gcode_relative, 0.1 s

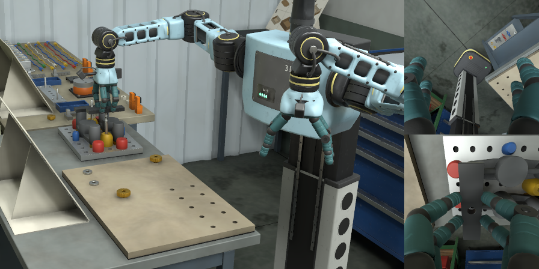R 262 -589 154, 0 0 -100, -28 -96 0, 22, tips 18 -19 131, 19 19 131, -19 19 131, -19 -19 131. L 433 315 334, 0 0 -100, 57 -82 0, 112, tips 19 66 131, 19 -66 131, -19 -66 131, -19 66 131. Base. Camera 1463 1096 831, -65 -67 -35, -73 68 5

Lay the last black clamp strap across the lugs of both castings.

T1 G91 G1 X-0.6 Y-0.2 Z-4.6 A0.0 B0.0 C0.0 S7.5
